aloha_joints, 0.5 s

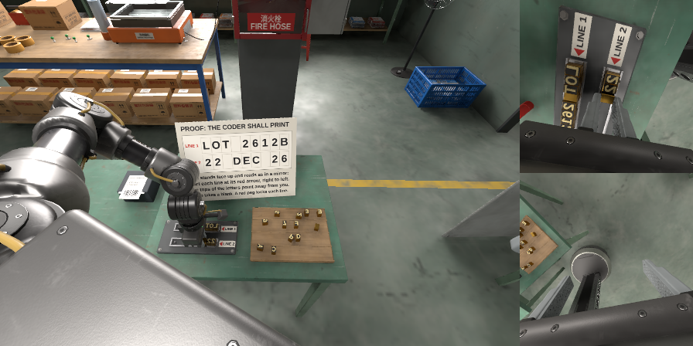R joints -35 145 34 124 -53 26 165, 441 -318 395, 0 0 -100, 0 -100 0, 110. L joints 70 55 -120 121 -53 -32 -95, 308 350 33, 0 0 -100, -89 -45 0, 19. Torso joints 912. Base. Head 28 50. Camera 119 36 744, 57 30 -77, 47 -88 0
[1.215, 0.968, -2.088, 2.120, -0.924, -0.567, -1.665, 0.17, -0.604, 2.527, 0.593, 2.158, -0.917, 0.462, 2.885, 1.00, 0.912, 0.000, 0.000, 0.000, 0.487, 0.871]

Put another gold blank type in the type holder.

[1.204, 0.951, -2.084, 2.102, -0.917, -0.567, -1.666, 0.09, -0.605, 2.528, 0.593, 2.156, -0.917, 0.463, 2.885, 1.00, 0.912, 0.000, 0.000, 0.000, 0.485, 0.871]
